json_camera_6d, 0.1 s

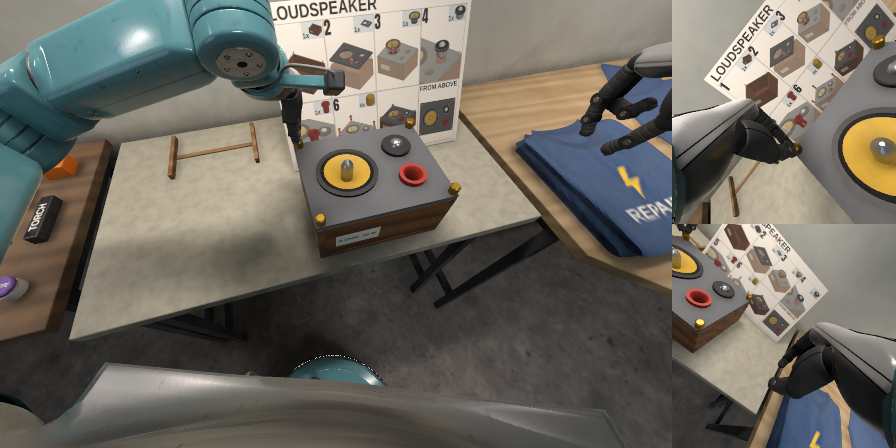R 348 -116 314, 1 51 86, -27 -83 50, 10, tips 15 29 124, 15 65 125, 6 44 75. L -71 -158 421, 0 52 86, 1 86 -52, 0, tips 15 -41 125, 16 -54 126, 7 -44 74. Base. Camera 426, 0 -51 -86
{"right": {"position": [0.348, -0.116, 0.314], "rotation": [-0.964, 0.232, -0.131, -0.266, -0.827, 0.495], "gripper": 0.010, "thumb": [0.015, 0.029, 0.124], "index": [0.015, 0.065, 0.125], "middle": [0.006, 0.044, 0.075]}, "left": {"position": [-0.071, -0.158, 0.421], "rotation": [1.000, -0.008, 0.003, 0.009, 0.855, -0.518], "gripper": 0.000, "thumb": [0.015, -0.041, 0.125], "index": [0.016, -0.054, 0.126], "middle": [0.007, -0.044, 0.074]}, "base": [0.000, 0.000, 0.000]}

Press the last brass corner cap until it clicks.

{"right": {"position": [0.348, -0.116, 0.314], "rotation": [-0.964, 0.232, -0.131, -0.266, -0.827, 0.495], "gripper": 0.009, "thumb": [0.015, 0.030, 0.124], "index": [0.015, 0.065, 0.125], "middle": [0.006, 0.044, 0.075]}, "left": {"position": [-0.071, -0.154, 0.427], "rotation": [1.000, -0.008, 0.004, 0.009, 0.855, -0.518], "gripper": 0.000, "thumb": [0.015, -0.048, 0.123], "index": [0.017, -0.049, 0.124], "middle": [0.007, -0.043, 0.074]}, "base": [0.000, 0.000, 0.000]}
